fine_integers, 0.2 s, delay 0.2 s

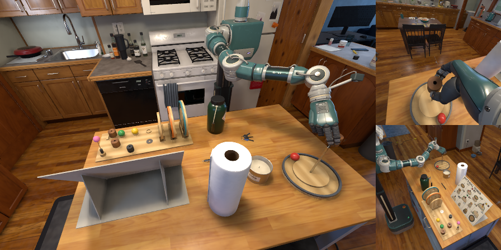R 798 41 228, 32 36 -87, 76 -64 1, 34, tips 15 17 124, 23 67 125, 6 65 126, -10 43 56, -22 42 51. Base. Camera 1122 -534 667, -76 14 -64, 21 98 -4
79849,4101,22840,-25917,-12118,-6830,3391,1492,1703,12438,2285,6702,12509,636,6485,12577,-1007,4344,5567,-2206,4170,5064,0,0,0

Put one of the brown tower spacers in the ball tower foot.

79898,4228,21103,-26100,-12209,-6454,1936,1729,4113,11930,2142,5511,12141,562,5345,12133,-1018,4366,5553,-2173,4170,5057,7,5,0
